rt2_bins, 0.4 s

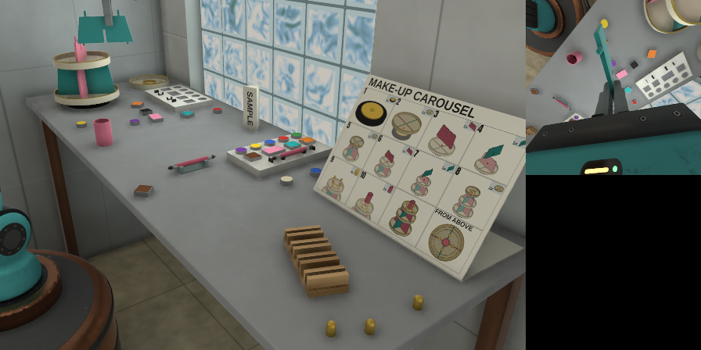R 549 52 309, 0 -1 -100, 75 66 -1, 5. Base. Camera -443 -1094 516, 76 48 -43, 54 -84 0

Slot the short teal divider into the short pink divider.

0 162 212 138 128 128 127 254 128 128 128
